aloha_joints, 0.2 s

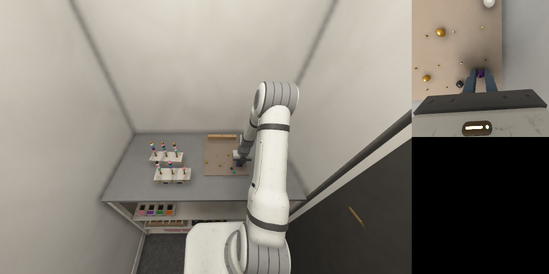R joints 10 41 117 0 22 -7, 519 -84 875, 1 0 -100, -6 -100 0, 18. Torso joints 581. Base. Camera 6 148 1617, 72 -2 -69, -3 -100 0
[0.180, 0.720, 2.038, -0.005, 0.378, -0.114, 0.17, 0.581, 0.000, 0.000, 0.000]

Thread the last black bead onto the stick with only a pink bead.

[0.180, 0.724, 2.038, -0.003, 0.373, -0.113, 0.30, 0.581, 0.000, 0.000, 0.000]
